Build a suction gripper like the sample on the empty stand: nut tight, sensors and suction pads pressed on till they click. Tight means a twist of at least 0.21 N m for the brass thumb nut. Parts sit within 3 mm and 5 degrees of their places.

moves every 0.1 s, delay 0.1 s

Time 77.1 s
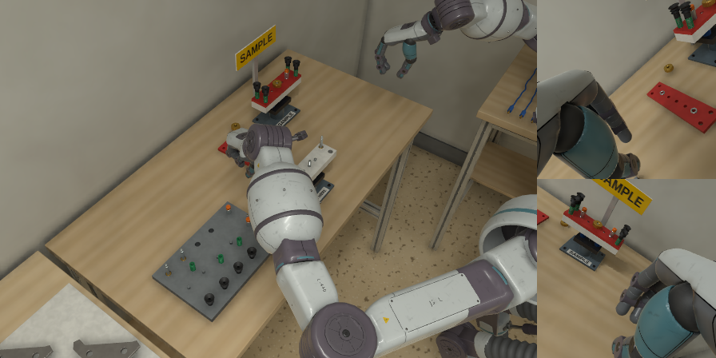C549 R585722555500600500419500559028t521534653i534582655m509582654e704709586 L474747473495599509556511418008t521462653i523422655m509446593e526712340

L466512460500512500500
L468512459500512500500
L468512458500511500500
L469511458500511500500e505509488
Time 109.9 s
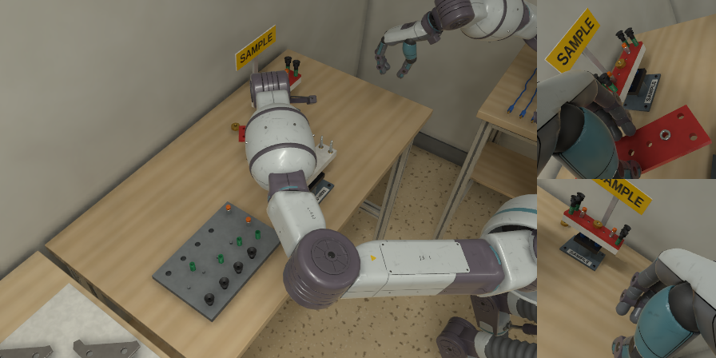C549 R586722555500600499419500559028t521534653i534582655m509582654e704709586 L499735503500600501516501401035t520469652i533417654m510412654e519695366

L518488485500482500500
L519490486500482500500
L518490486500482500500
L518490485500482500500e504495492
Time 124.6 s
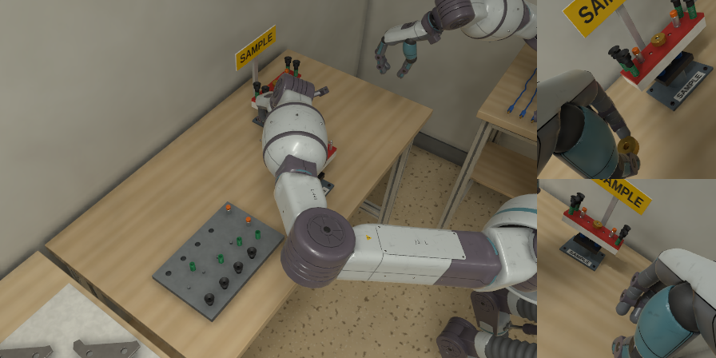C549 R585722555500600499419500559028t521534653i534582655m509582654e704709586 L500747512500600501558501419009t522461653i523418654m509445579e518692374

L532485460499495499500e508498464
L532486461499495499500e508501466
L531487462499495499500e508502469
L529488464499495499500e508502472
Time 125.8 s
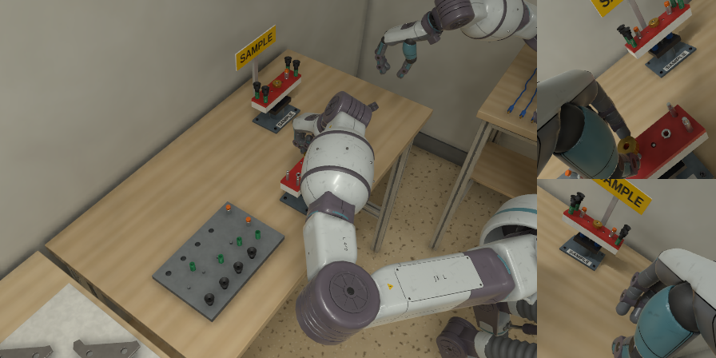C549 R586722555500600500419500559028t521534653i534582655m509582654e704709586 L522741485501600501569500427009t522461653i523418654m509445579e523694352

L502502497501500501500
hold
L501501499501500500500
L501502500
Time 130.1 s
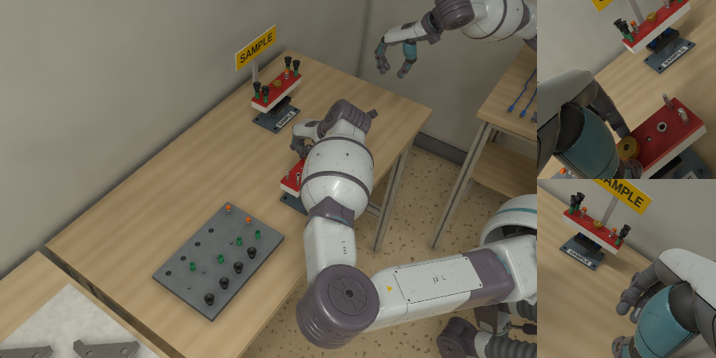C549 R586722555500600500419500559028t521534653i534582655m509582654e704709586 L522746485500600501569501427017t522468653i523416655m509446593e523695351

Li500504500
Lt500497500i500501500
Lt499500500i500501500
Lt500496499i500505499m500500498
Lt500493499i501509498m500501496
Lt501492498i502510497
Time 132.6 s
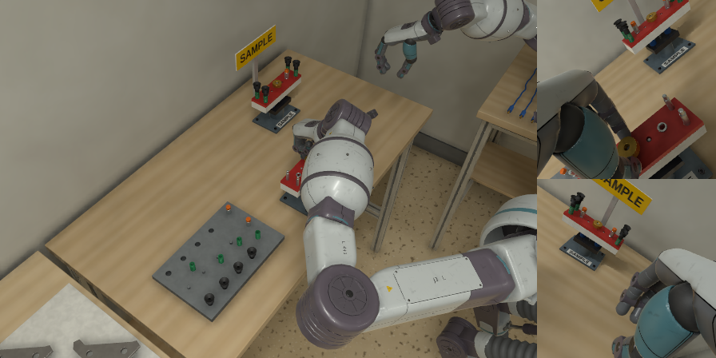C549 R586722555500600500419500559028t521534653i534582655m509582654e704709586 L522746485500600501569501427015t521467653i523418655m509445581e523695351

Lm500500503
hold
Lt500499500i500501500m500500502
Lt500495499i500505499m500500502
Lt501489498i501511498
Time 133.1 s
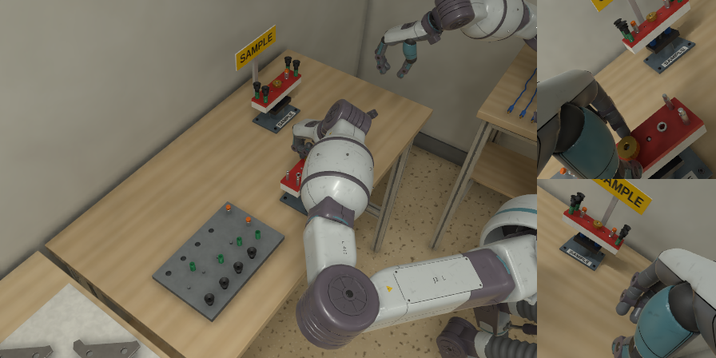C549 R586722555500600500419500559028t521534653i534582655m509582654e704709586 L522746485500600501569501427019t521469653i523416655m509445585e523695351

Lt501486498i501514498
Lt498488498i502513498m500500501
Li503513497
Lt497488497i505513496
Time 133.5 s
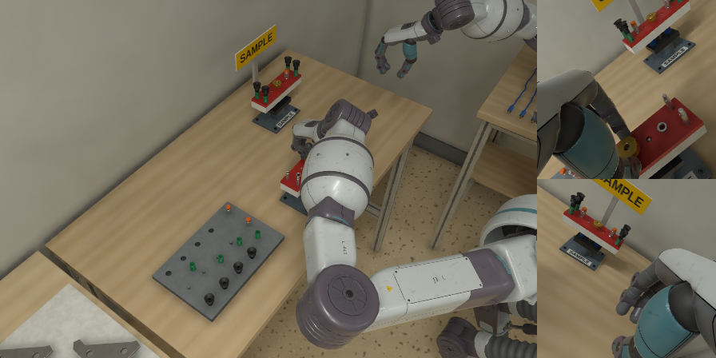C549 R586722555500600500419500559028t521534653i534582655m509582654e704709586 L522746485500600501569501427012t521464653i523420655m509445587e523695351

Lt496487497i505513496
Lt495486498i505514497m500500501
Lt496484498i505515497
Lt497484498i505516496
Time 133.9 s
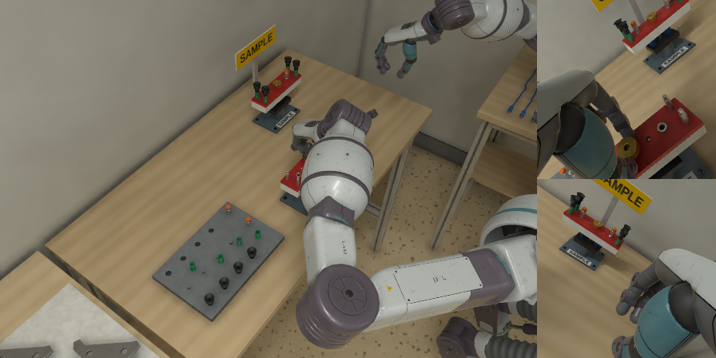C549 R586722555500600500419500559028t521534653i534582655m509582654e704709586 L522746485500600501569501427009t514463653i530422655m509445588e523695351

Lt499483498i503516496
Lt501484498i500515496
Lt496498500i502503500
Lt496502500i504499500
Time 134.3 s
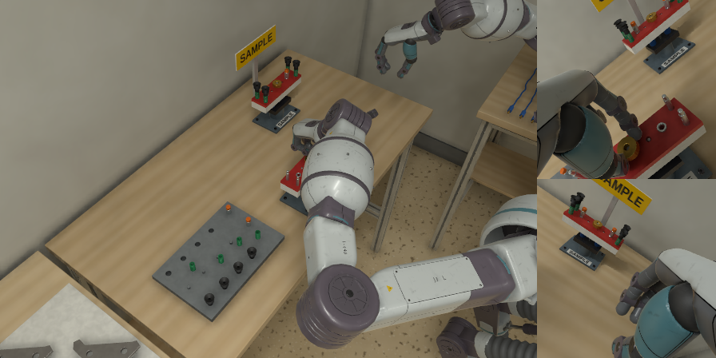C549 R586722555500600500419500559028t521534653i534582655m509582654e704709586 L522745485500600501569501427000t505456653i539428655m509445588e523695351

Lt496503500i503498500
Lt500505500i499495499
Lt508509500i492492500
Lt516510500i486491500
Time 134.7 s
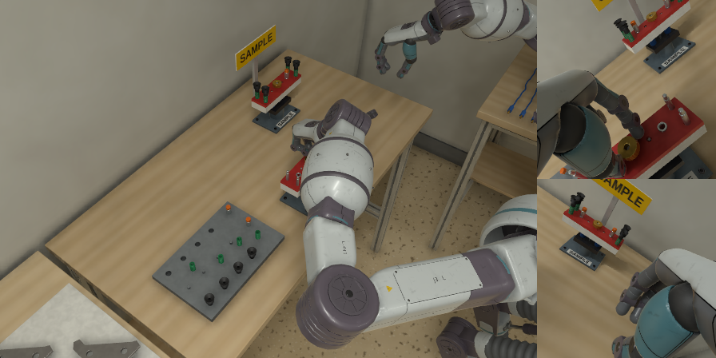C549 R585722555500600500419500559028t521534653i534582655m509582654e704709586 L522746485500600501569501427006t502460653i541424655m509445588e523695351

Lt517508500i485493500
Lt511501500i489499500
Lt506493499i496507499
Lt503487498i500513498
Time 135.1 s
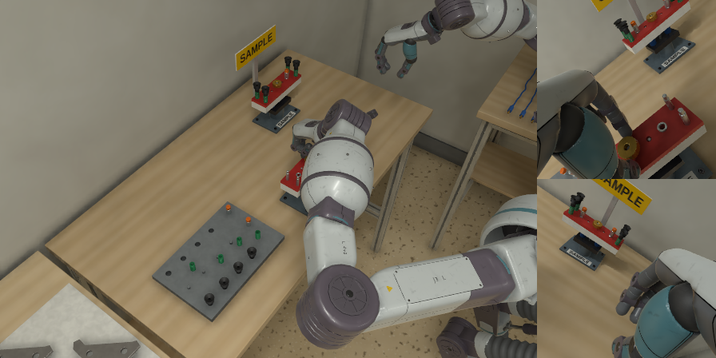C549 R586722555500600500419500559028t521534653i534582655m509582654e704709586 L522746485500600501569501427016t521468653i524417655m509445588e523695351

Lt499487497i502514497
hold
Lt497488498i503513497
Lt497487498i505513497
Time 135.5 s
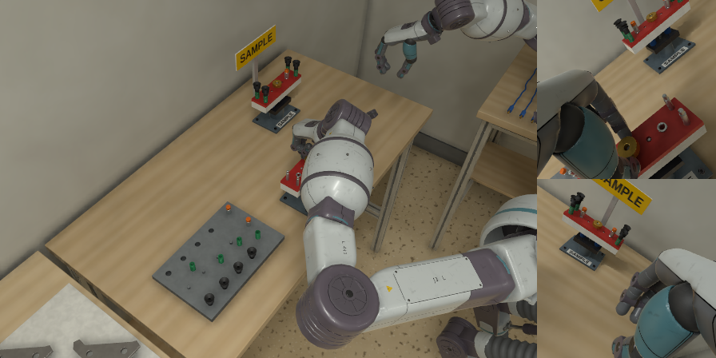C549 R586722555500600500419500559028t521534653i534582655m509582654e704709586 L522746485500600501569501427012t520465653i525420655m509445588e523695351

L500500500t496486497i506514496
Lt496485497i505515496
Lt497484497i504516496
Lt498484498i502516496
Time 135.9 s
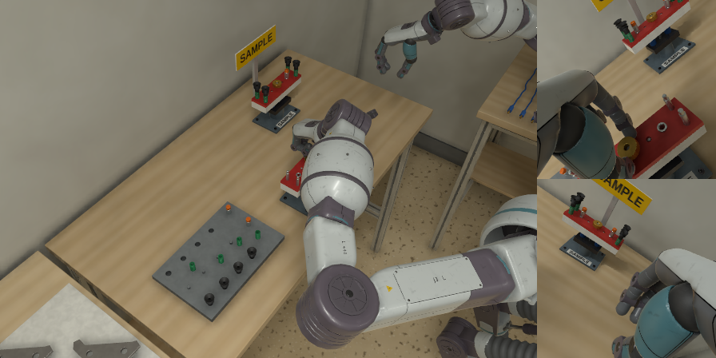C549 R586722555500600500419500559028t521534653i534582655m509582654e704709586 L522746485500600501569501427007t510461652i534424655m509445588e523695351

Lt501484499i501515497
Lt496496500i503503500
Lt496499500i504501500
Lt495502500i504498500
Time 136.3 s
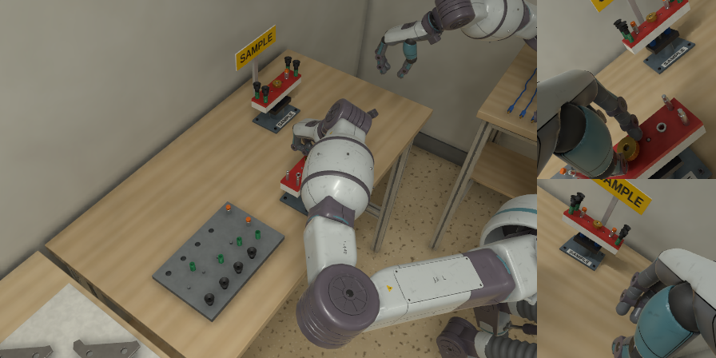C549 R586722555500600500419500559028t521534653i534582655m509582654e704709586 L522746485500600501569501427001t504457653i540427655m509445588e523695351

Lt499504500i502497499
Lt505508500i495493500
Lt513510500i488491500
Lt517509500i484492500
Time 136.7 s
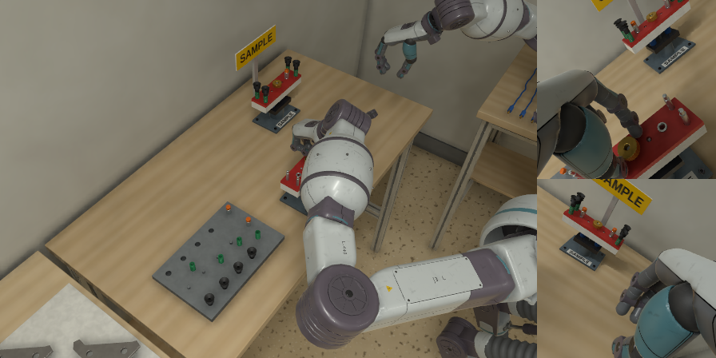C549 R586722555500600500419500559028t521534653i534582655m509582654e704709586 L522746485500600501569501427011t508464653i536420655m509445588e523695351

Lt514504500i487497500
Lt508496499i493504499
Lt503489498i498511498
Lt502486497i501514497
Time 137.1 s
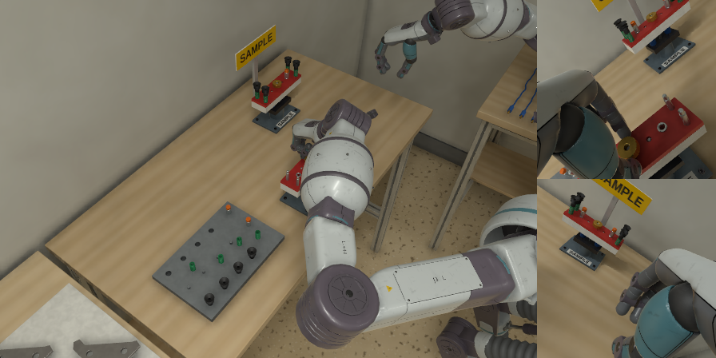C549 R586722555500600500419500559028t521534653i534582655m509582654e704709586 L522746485500600501569501427013t521466653i523419655m509445588e523695351

Lt498488497i502513497
Lt498488497i503513497
Lt497487498i505513497
Lt496486498i506513497
Lt496485498i506514497
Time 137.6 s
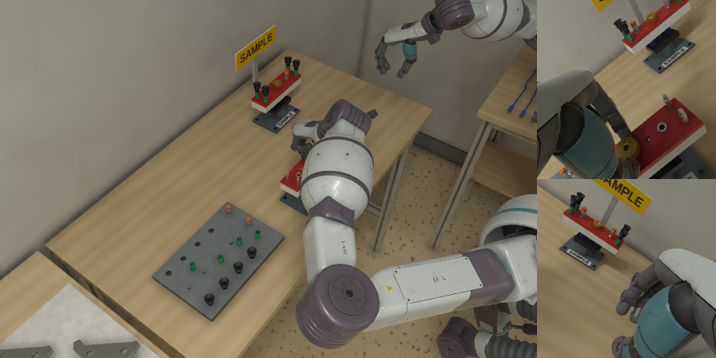C549 R586722555500600500419500559028t521534653i534582655m509582654e704709586 L522746485500600501569501427012t518465653i527421655m509445588e523695351

Lt497484497i505515496
Lt498484498i503516496
Lt500484498i501515496
Lt502485499i500514497
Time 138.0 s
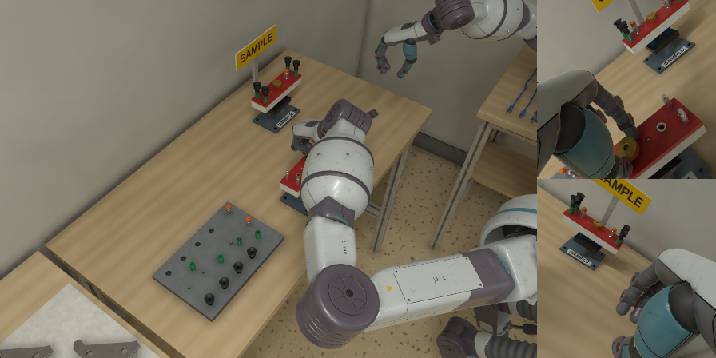C549 R586722555500600500419500559028t521534653i534582655m509582654e704709586 L522746485500600501569501427004t508459653i536426655m509445588e523695351

Lt496498500i503502500
Lt495501500i504499500
Lt496503500i503497500
Lt502506500i499494500
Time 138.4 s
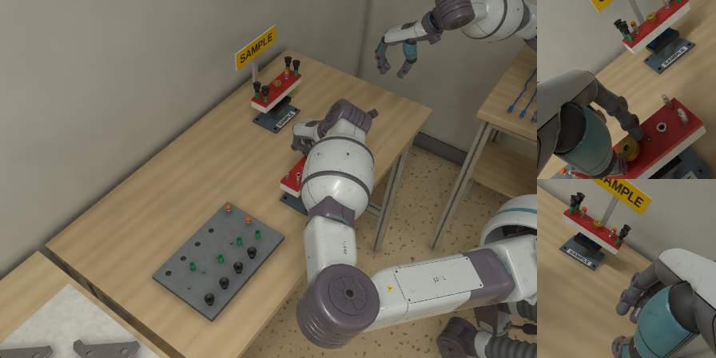C549 R586722555500600500419500559028t521534653i534582655m509582654e704709586 L522746485500600501569501427001t502458653i541427655m509445588e523695351

Lt510509500i491491500
Lt517510500i485491500
Lt516508500i485494500
Lt510500499i491501499
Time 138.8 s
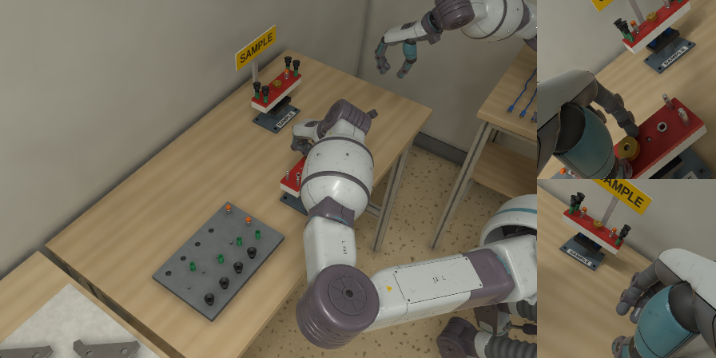C549 R586722555500600500419500559028t521534653i534582655m509582654e704709586 L522746485500600501569501427016t515467653i530417655m509445588e523695351

Lt505492498i497509498
Lt502486498i500514498
Lt499487498i501513498
Li502513497
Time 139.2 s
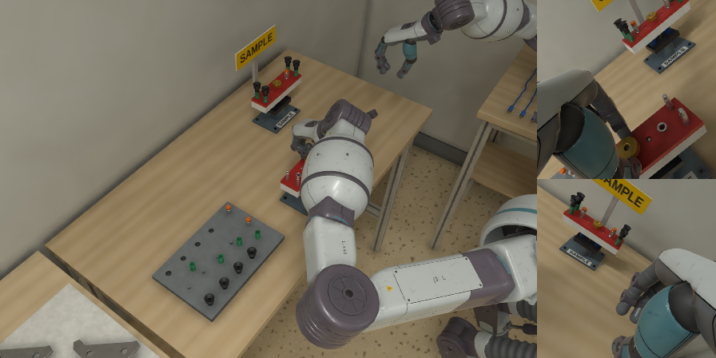C549 R586722555500600500419500559028t521534653i534582655m509582654e704709586 L522746485500600501569501427013t521465653i524420655m509445588e523695351

Lt497487497i504513496
Lt496487497i505513496
Lt496485497i506514496
Lt496484498i505514497
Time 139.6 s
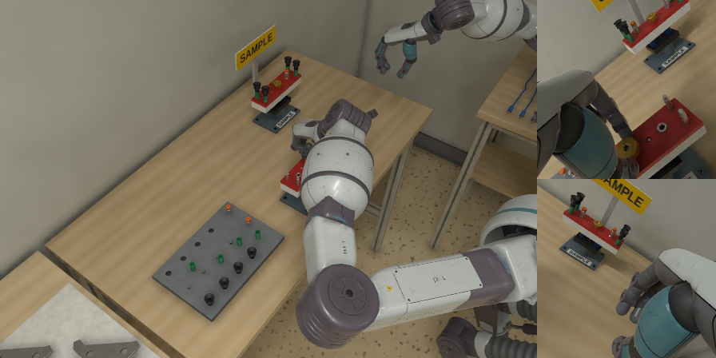C549 R586722555500600500419500559028t521534653i534582655m509582654e704709586 L522746485500600501569501427011t516464653i528421655m509445588e523695351

Lt497484498i504515497
Lt499484498i502515497
Lt501484498i500515496
Lt497497500i504503500
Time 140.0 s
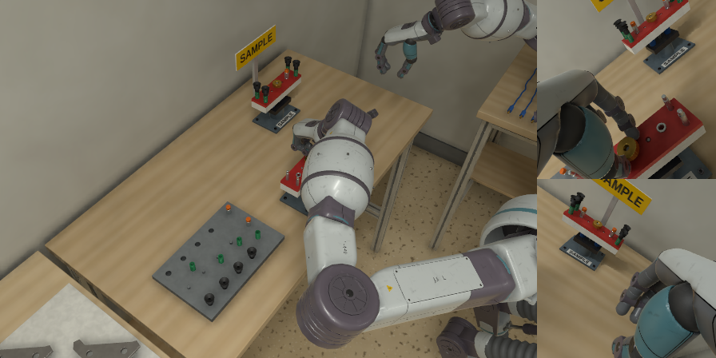C549 R586722555500600500419500559028t521534653i534582655m509582654e704709586 L522746485500600501569501427003t507458653i537426655m509445588e523695351

Lt496500500i505500500
Lt496502500i505498500
Lt499504500i500496500
Lt506508500i493492500
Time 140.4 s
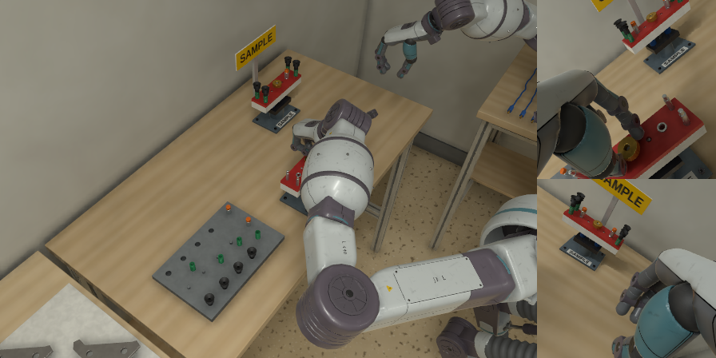C549 R585722555500600500419500559028t521534653i534582655m509582654e704709586 L522746485500600501569501427003t502459653i543426655m509445588e523695351

Lt514510500i486491500
Lt517508500i484492500
Lt513503499i489498499
Lt507495499i495506499
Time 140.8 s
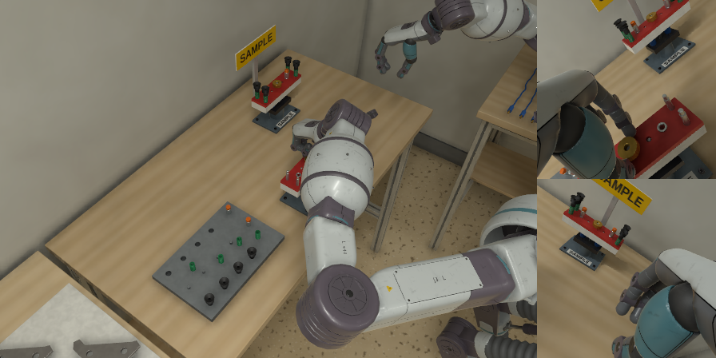C549 R586722555500600500419500559028t521534653i534582655m509582654e704709586 L522746485500600501569501427017t518468653i527416655m509445588e523695351

Lt503488498i499512498
Lt502486498i501514498
Lt498488498i502513497
Lt497488497i503513496
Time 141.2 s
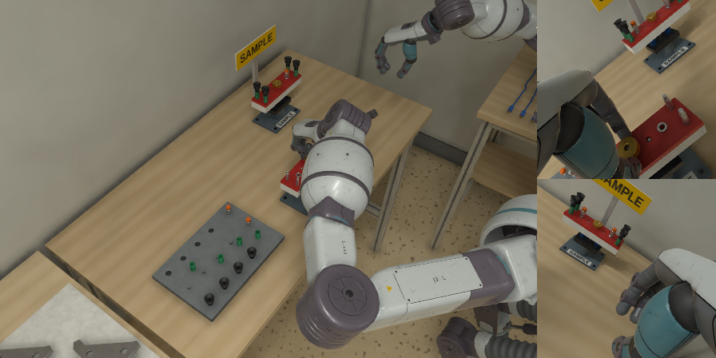C549 R586722555500600500419500559028t521534653i534582655m509582654e704709586 L522746485500600501569501427012t521465653i523420655m509445588e523695351

Lt497487497i505513496
Lt496486497i505514496
Lt497485498i506514497
Lt497484498i505515497
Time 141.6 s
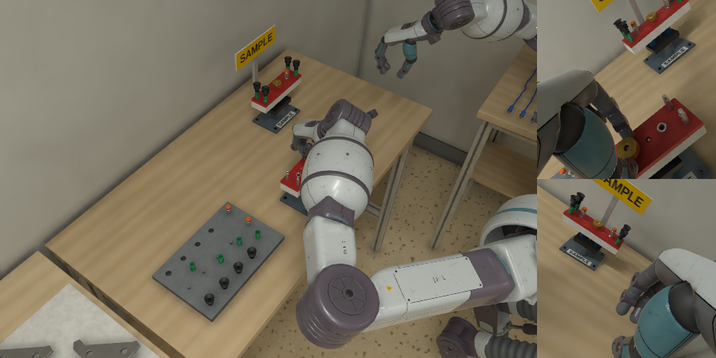C549 R586722555500600500419500559028t521534653i534582655m509582654e704709586 L522746485500600501569501427010t514464653i529422655m509445588e523695351

Lt498484498i504515496
Lt500484498i501515496
Lt502485498i499514496
Lt496499500i503501500
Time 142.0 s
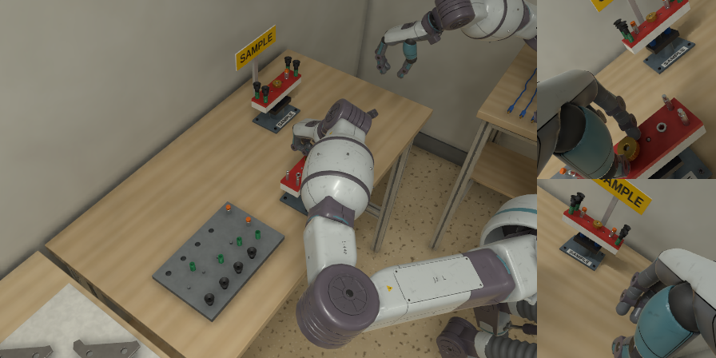C549 R586722555500600500419500559028t521534653i534582655m509582654e704709586 L522746485500600501569501427001t506457653i538427655m509445588e523695351

Lt495502500i505498500
Lt497504500i503497500
Lt503507500i497493500
Lt511510500i489491500
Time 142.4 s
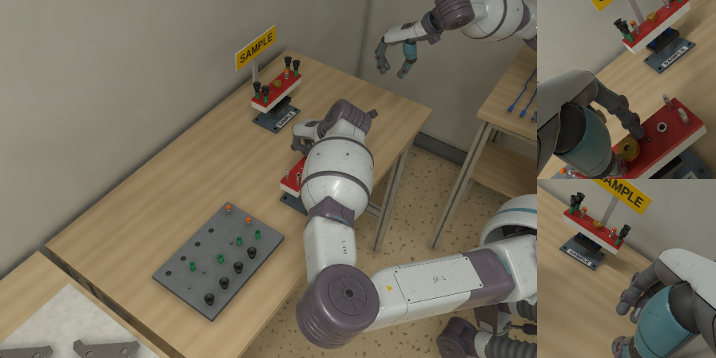C549 R585722555500600500419500559028t521534653i534582655m509582654e704709586 L522746485500600501569501427004t502459653i542426655m509445588e523695351

Lt517509500i484491500
Lt515505500i486496500
Lt509498499i492503499
Lt504490498i498510498
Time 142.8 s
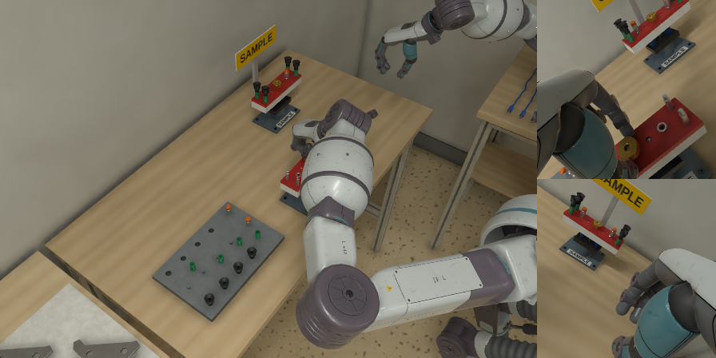C549 R586722555500600500419500559028t521534653i534582655m509582654e704709586 L522746485500600501569501427017t520468653i525416655m509445588e523695351

Lt502486498i501514498
Lt499487498i502513498
Lt498488497
Lt497487497i504513496
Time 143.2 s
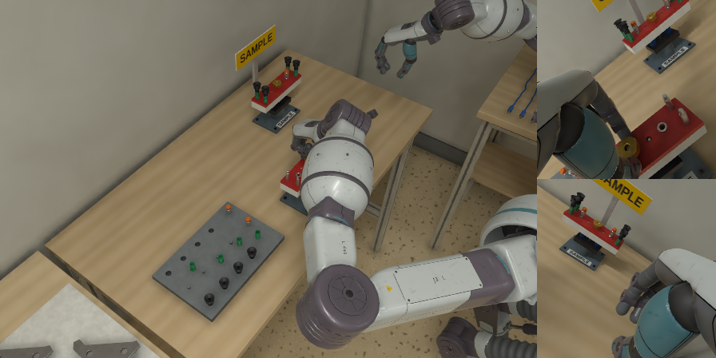C549 R586722555500600500419500559028t521534653i534582655m509582654e704709586 L522746485500600501569501427012t520465653i524420655m509445588e523695351

Lt497487497i505513496
Lt496485497i506514496
Lt497484498i505514497
Lt498484498i504515497
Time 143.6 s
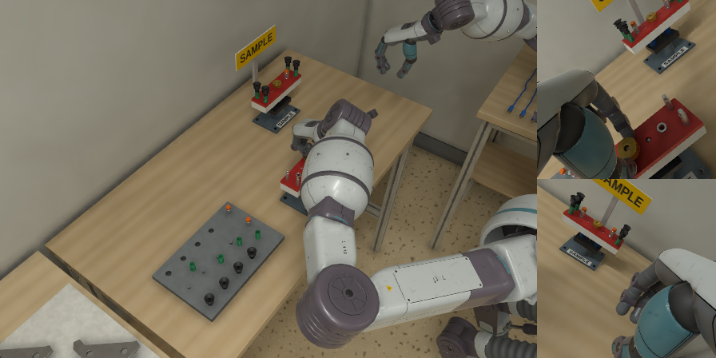C549 R586722555500600500419500559028t521534653i534582655m509582654e704709586 L522746485500600501569501427009t513463652i531422655m509445588e523695351

Lt499484499i502515497
Lt501485498i500515496
Lt496497500i503502500
Lt495501500i504499500
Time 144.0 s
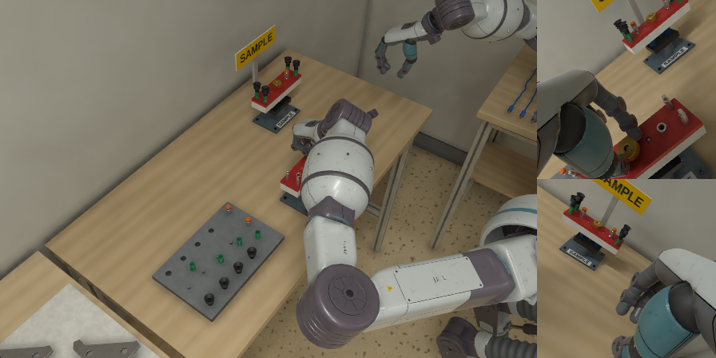C549 R586722555500600500419500559028t521534653i534582655m509582654e704709586 L522746485500600501569501427000t505457653i539428655m509445588e523695351

Lt496502500i504498500
Lt501505500i500495500
Lt508509500i492491500
Lt515510500i485490500
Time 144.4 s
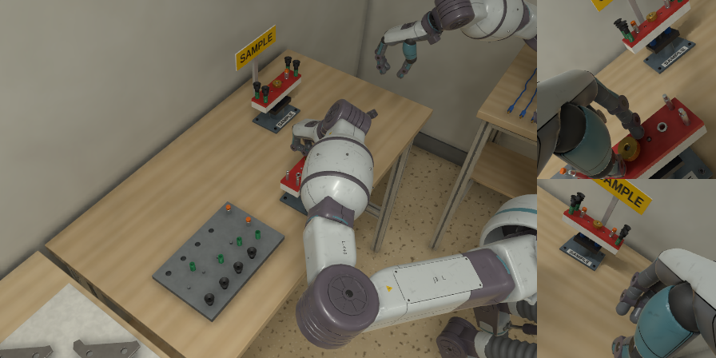C549 R585722555500600500419500559028t521534653i534582655m509582654e704709586 L522746485500600501569501427005t503460653i541424655m509445588e523695351

Lt517508500i484493500
Lt512502499i490500499
Lt506493498i496508498
Lt502487498i500513498
